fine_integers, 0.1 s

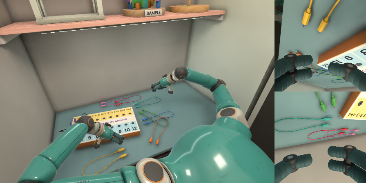R 572 -179 192, 66 21 -72, -1 96 26, 22, tips 0 -20 129, 12 19 131, -12 19 131. L 424 192 100, 4 -60 -80, 96 24 -13, 22, tips 0 20 129, 12 -19 130, -12 -19 130. Base. Camera -77 373 716, 72 -44 -54, -55 -84 -4
57225,-17949,19216,1059,24021,3268,2234,0,-2048,12943,1152,1896,13065,-1151,1896,13065,42365,19203,9991,15798,21236,-6670,2248,0,2045,12919,1151,-1915,13050,-1152,-1911,13047,0,0,0

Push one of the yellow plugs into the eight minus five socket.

57261,-17958,19191,1066,24025,3255,2220,0,-1972,12880,1152,1924,13078,-1151,1924,13078,41835,19425,6653,15173,20952,-7951,2253,0,2024,12913,1151,-1959,13123,-1151,-1965,13106,3,1,0
